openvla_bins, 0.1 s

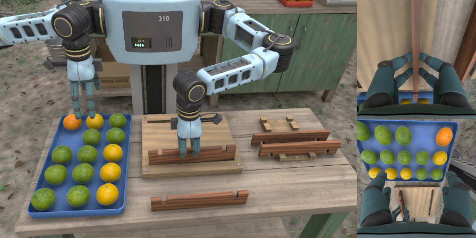R -252 -56 809, -3 76 65, -10 -64 76, 112, tips 19 -66 131, 19 66 131, -19 66 131, -19 -66 131. L 28 95 851, 0 79 61, 10 61 -79, 6, tips 19 10 130, 19 -12 131, -19 -12 131, -19 10 131. Base. Camera 692, 3 -76 -65

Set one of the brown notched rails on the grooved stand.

128 128 128 128 128 128 255 128 128 128 128 128 128 128 128 128 128 128 128 128 130 129 131 127 129 0 128 128 128 128 128 128 128 128 128 128 128 128 128 128 128
